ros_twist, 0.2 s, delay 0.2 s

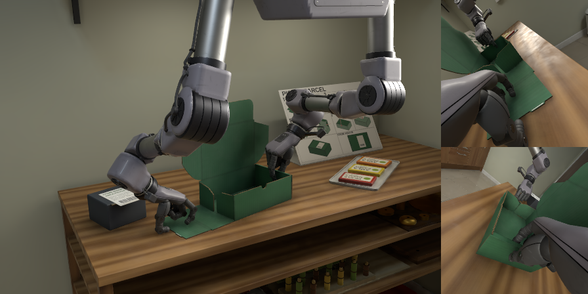R 268 -112 56, 2 8 -100, 11 99 8, 0, tips 14 49 124, 22 67 124, 5 45 63, -12 43 56, -28 40 51. L 235 267 0, 1 -10 -99, -12 99 -10, 29, tips 16 -16 108, 24 -77 110, 5 -43 75, -11 -40 66, -27 -38 60. Base. Camera -748 745 525, 81 -52 -27, -54 -84 -3

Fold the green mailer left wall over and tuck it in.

right_twist: {linear: {x: 0.000, y: 0.000, z: 0.000}, angular: {x: 0.00, y: 0.00, z: 0.00}}
right_gripper: {position: 0.000}
right_thumb: {thumb_x: 0.000, thumb_y: 0.000, thumb_z: 0.000}
right_index: {index_x: 0.000, index_y: 0.000, index_z: 0.000}
right_middle: {middle_x: 0.000, middle_y: 0.000, middle_z: 0.000}
right_ring: {ring_x: 0.000, ring_y: 0.000, ring_z: 0.000}
right_little: {little_x: 0.000, little_y: 0.000, little_z: 0.000}
left_twist: {linear: {x: 0.004, y: -0.027, z: 0.002}, angular: {x: 0.00, y: 0.00, z: 0.00}}
left_gripper: {position: 0.030}
left_thumb: {thumb_x: -0.001, thumb_y: 0.007, thumb_z: -0.003}
left_index: {index_x: 0.000, index_y: 0.000, index_z: 0.000}
left_middle: {middle_x: 0.000, middle_y: 0.000, middle_z: 0.000}
left_ring: {ring_x: 0.000, ring_y: 0.000, ring_z: 0.000}
left_little: {little_x: 0.000, little_y: 0.000, little_z: 0.000}
cmd_vel: {linear: {x: 0.000, y: 0.000}, angular: {z: 0.00}}
